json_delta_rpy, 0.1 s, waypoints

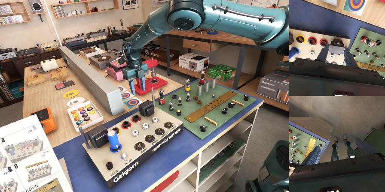R 481 -10 324, 0 0 -100, 0 -100 0, 110. L 157 730 178, 0 1 -100, 76 -66 -1, 46. Base. Camera -475 520 542, 82 24 -52, 21 -97 -12

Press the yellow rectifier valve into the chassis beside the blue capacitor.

{"right": {"position": {"x": 0.0, "y": -0.1, "z": 0.1}}, "left": {"position": {"x": 66.8, "y": -39.8, "z": -10.7}, "rotation": {"roll": 0.1, "pitch": 0.1, "yaw": 3.2}}, "base": {"forward": 0.9, "left": 0.0, "turn_left": -0.1}}
